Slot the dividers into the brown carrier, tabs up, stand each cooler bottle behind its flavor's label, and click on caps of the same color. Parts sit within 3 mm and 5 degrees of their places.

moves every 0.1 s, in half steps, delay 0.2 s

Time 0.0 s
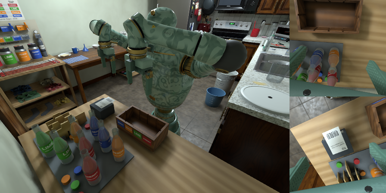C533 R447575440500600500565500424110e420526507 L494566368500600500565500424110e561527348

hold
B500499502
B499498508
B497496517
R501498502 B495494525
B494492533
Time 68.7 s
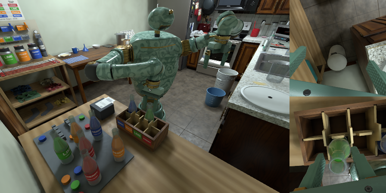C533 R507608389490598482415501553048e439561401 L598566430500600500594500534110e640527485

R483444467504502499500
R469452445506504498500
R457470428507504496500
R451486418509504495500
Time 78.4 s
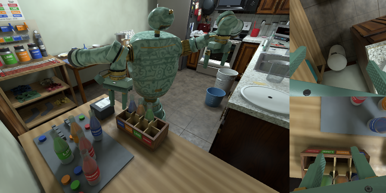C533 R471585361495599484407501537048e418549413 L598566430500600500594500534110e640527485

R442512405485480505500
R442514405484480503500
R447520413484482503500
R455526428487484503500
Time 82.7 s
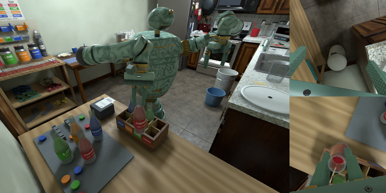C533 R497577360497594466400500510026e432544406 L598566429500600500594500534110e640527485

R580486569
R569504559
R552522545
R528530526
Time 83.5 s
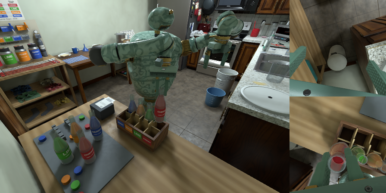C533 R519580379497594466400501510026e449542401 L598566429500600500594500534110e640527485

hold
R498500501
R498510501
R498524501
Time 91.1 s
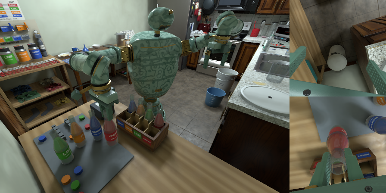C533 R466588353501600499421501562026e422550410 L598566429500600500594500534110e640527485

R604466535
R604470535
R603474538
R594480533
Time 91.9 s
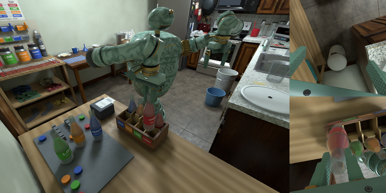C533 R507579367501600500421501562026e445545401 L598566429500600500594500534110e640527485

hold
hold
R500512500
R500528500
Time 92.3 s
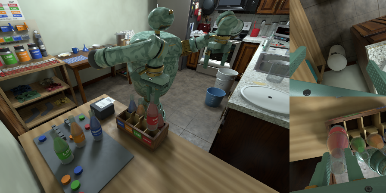C533 R510580368501600500421501562026e447545401 L598566429500600500594500534110e640527485

R500538503
R500544503
R500560503
R500574503
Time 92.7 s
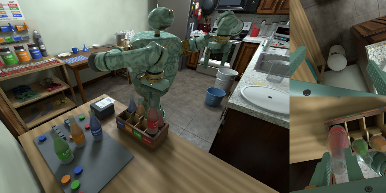C533 R510588367501600500421501562026e446551400 L598566429500600500594500534110e640527485

R498574501
R498566501
R500546503
R500524503
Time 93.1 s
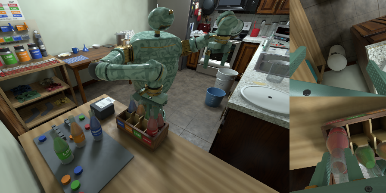C533 R510603367501600500421501562026e445558400 L598566429500600500594500534110e640527485

R500508503
hold
hold
R498500501
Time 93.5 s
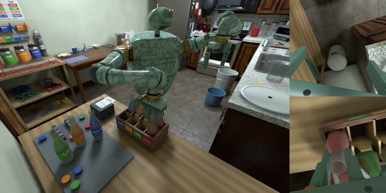C533 R510608367501600500421501562026e445562400 L598566430500600500594500534110e640527485

R500496500
hold
hold
hold
R500500503500500500522
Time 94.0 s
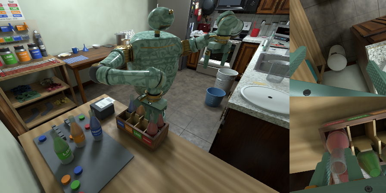C533 R510608367501600500421501562026e445562399 L598566429500600500594500534110e640527485

hold
R498502501
hold
hold
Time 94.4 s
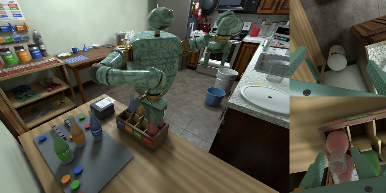C533 R510608368501600500421501562048e445563400 L598566430500600500594500534110e640527485

R498486501
R498468501
R500440503
R500416503
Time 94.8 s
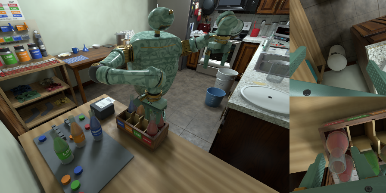C533 R510607367501600500421501562048e445562400 L598566429500600500594500534110e640527485

R494400500
R485398497498498501500
R457414492498496501500
R426438484497494503500
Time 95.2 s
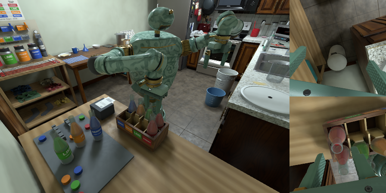C533 R509589367501600500421501562048e445552400 L598566430500600500594500534110e640527485

R405472478495494504500
R397500478495492504500
R397516478495492504500
R397518478494492505500
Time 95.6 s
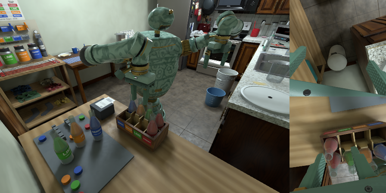C533 R493578364499600497419501558048e437543404 L598566430500600500594500534110e640527485

R395520479494492505500
R395520479495492504500
R396520476495492504500
R396518476494492505500
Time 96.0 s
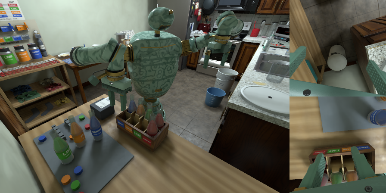C533 R471583359497600493415501553048e423546410 L598566430500600500594500534110e640527485

R397518478494492505500
R397518478494492502500
R397520478494492502500
R395520479493492504500
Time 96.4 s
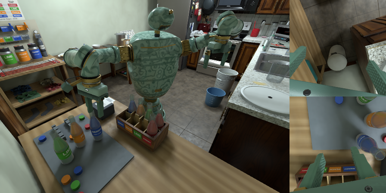C533 R446587353495599488412501547048e410550419 L598566430500600500594500534110e640527485

R397518478493492504500
R397518478494492505500
R409516480495492504500
R423514484494494502500
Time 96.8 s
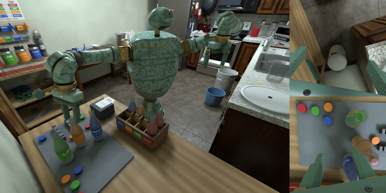C533 R426591348494598484409501542048e406553423 L598566430500600500594500534110e640527485

R444510487
R465504493497498503500
R485502497498498501500
R494500500
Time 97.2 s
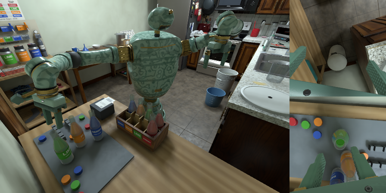C533 R411594344493598480407501538048e403555426 L597566430500600500594500534110e640527485

hold
hold
R500514497
R498532494
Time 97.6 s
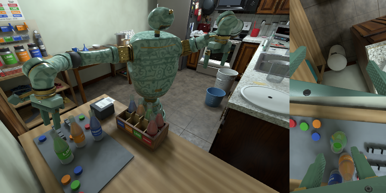C533 R410594344493598480407501537048e403555426 L598566430500600500594500534110e640527485

R495552491
R495562488
R497550490
R498532494
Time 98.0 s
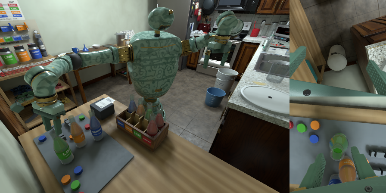C533 R409603343493598480407501537048e403557425 L598566430500600500594500534110e640527485

R499514498
hold
hold
R500498500500500500460
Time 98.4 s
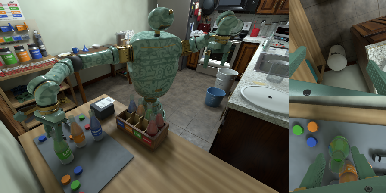C533 R409609341493598480407501538048e404559424 L598566430500600500594500534110e640527485

R500498500500500500460
R501498502500500500474
hold
hold
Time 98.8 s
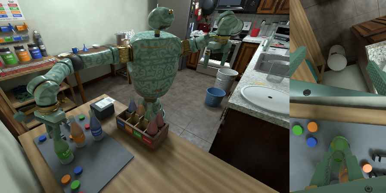C533 R409609341493598480407501538026e404559424 L598566430500600500594500534110e640527485

hold
R505482503
R516466507
R547454518
R577448532
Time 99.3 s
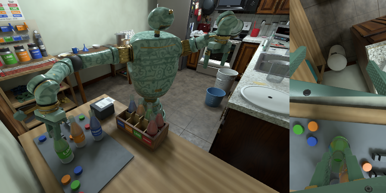C533 R410606342493598481407501538026e404558424 L597566429500600500594500534110e640527485

R595448537
R600454541
R603460541
R603462541
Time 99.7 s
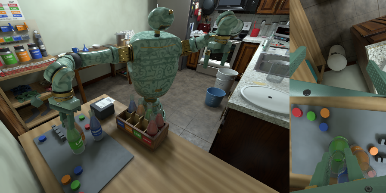C533 R426597348493598480407501537026e403556426 L598566430500600500594500534110e640527485

R606462541e517476480
R607464543
R604464542
R604466542
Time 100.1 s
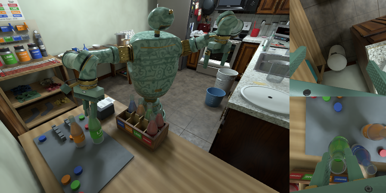C533 R448590357493598480407501538026e406553423 L598566429500600500594500534110e640527485

R606468541
R606468541
R607468543
R604472542
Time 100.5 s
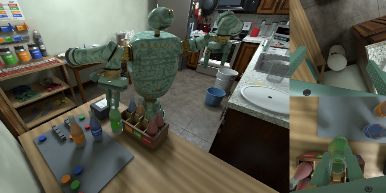C533 R473583367493598481407501538026e417547414 L598566429500600500594500534110e640527485

R595480537
R580488532
R555498524
R531504515
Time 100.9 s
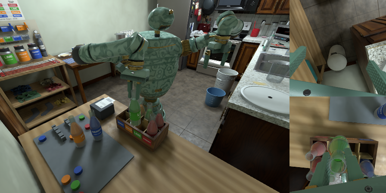C533 R493579374493598481407500538026e430543407 L598566429500600500594500534110e640527485

R514504507
hold
hold
hold
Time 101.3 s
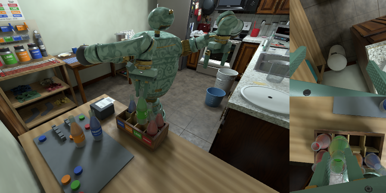C533 R497580376493598481407501537026e433543406 L598566429500600500594500534110e640527485

R498512501
R498528501
R498538504
R501542504
R500558503
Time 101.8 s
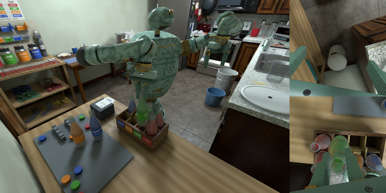C533 R497584376493598480407501537026e432545406 L598566430500600500594500534110e640527485

R500572503
R500576503
R498566501
R500546503
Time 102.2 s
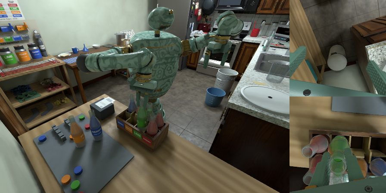C533 R497597376493598480407501537026e431553405 L598566430500600500594500534110e640527485

R500526503
hold
hold
hold
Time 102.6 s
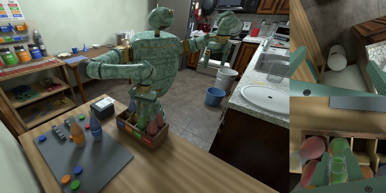C533 R497608376493598481407501538026e430559405 L598566429500600500594500534110e640527485

R498502501500500500522
hold
hold
hold
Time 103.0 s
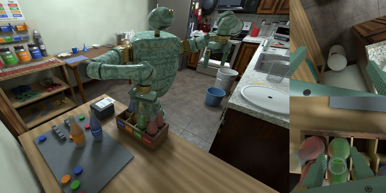C533 R497609376493598481407501538048e430559405 L598566430500600500594500534110e640527485

R500490500
R500476500
R497458490
R488444471502502499500
R477448446
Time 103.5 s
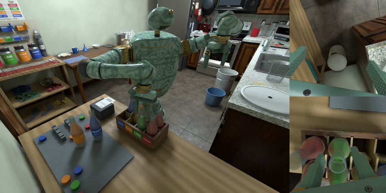C533 R497606376493598481407501537048e430558405 L598566430500600500594500534110e640527485

R469468424503504500500
R453486420504506499500
R430492433506508498500
R410494456505510496500
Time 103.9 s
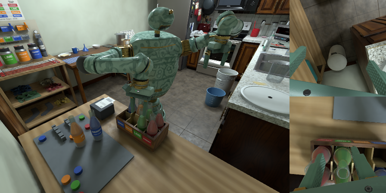C533 R493597365493598482408501539048e431553405 L598566430500600500594500534110e640527485

R398494476503510497500
R394496493506510498500
R395496503506510498500
R396496510506512498500
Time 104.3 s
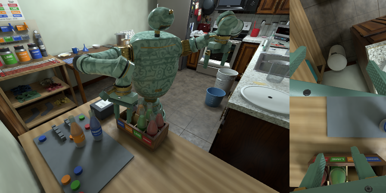C533 R475596355495599487411501545048e424553409 L598566430500600500594500534110e640527485

R398496516506510498500
R398496519506510498500
R398496522506510498500
R399498523506510498500
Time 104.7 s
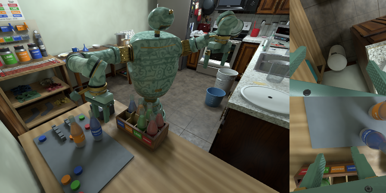C533 R453595356496600492414501552048e412554417 L598566430500600500594500534110e640527485

R400498525505510496500
R407496524505510496500
R420496523506508498500
R439498518504506499500
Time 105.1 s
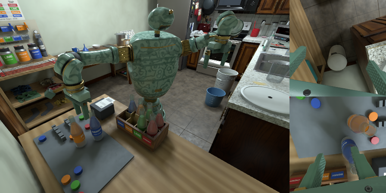C533 R428594361499600496419502559048e400556430 L598566430500600500594500534110e640527485

R461500512
R480498507503502500500
hold
R500498500500500500500
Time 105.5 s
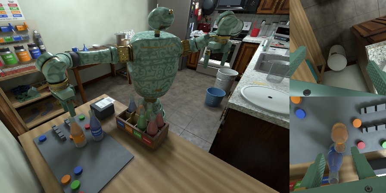C533 R417594364501600498421501561048e398557433 L598566430500600500594500534110e640527485

hold
hold
R498516501
R500534500
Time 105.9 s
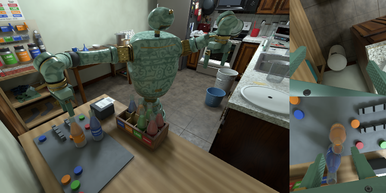C533 R417594365501600499421501562048e398557433 L598566430500600500594500534110e640527485

R500554500
R498562501
R500552503
R501532502
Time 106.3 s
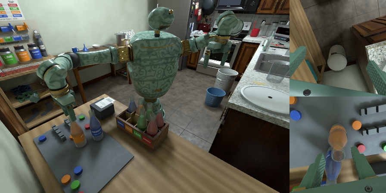C533 R417603364501600500421501562048e397558434 L598566430500600500594500534110e640527485

R500514500
hold
hold
R500498503500500500460
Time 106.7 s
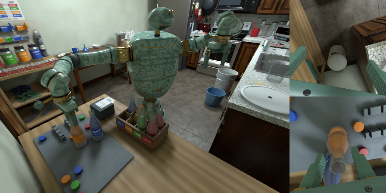C533 R417609364501600499421501562048e397560435 L598566430500600500594500534110e640527485

R501500502500500500460
R500500500500500500467
hold
hold
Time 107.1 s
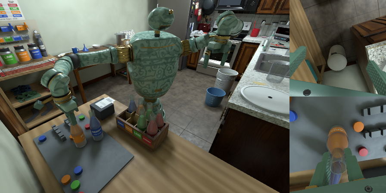C533 R417609364501600500421501562025e397560435 L598566430500600500594500534110e640527485

hold
R504482499
R512464495
R541448483
R573442472
R595444464e544468444
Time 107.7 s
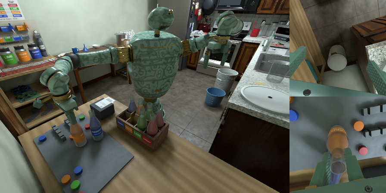C533 R417606364501600500421501562026e397559434 L597566429500600500594500534110e640527485

R602454466
R604458477
R607460493
R607460514
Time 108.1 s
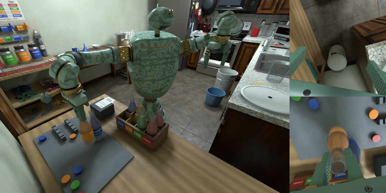C533 R436595357501600500421501562026e406554423 L598566429500600500594500534110e640527485

R605462534
R595466553
R588468567
R582472577
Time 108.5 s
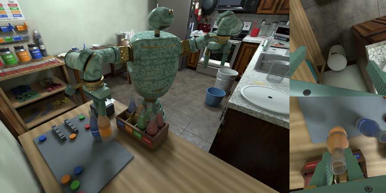C533 R458588359500600500421501562026e415550415 L598566429500600500594500534110e640527485

R576476583
R563480580
R551482572
R534488552
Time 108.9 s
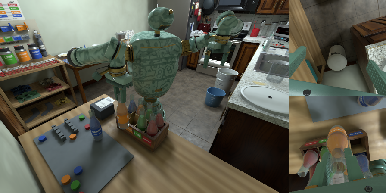C533 R476582375500600499421501562026e418548413 L598566429500600500594500534110e640527485

R520492533
R509496516
hold
hold
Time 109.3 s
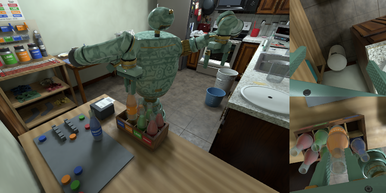C533 R484580386500600500421501562026e420548412 L598566430500600500594500534110e640527485

R498496501
R498498501
R500508503
R500518503
R501528502
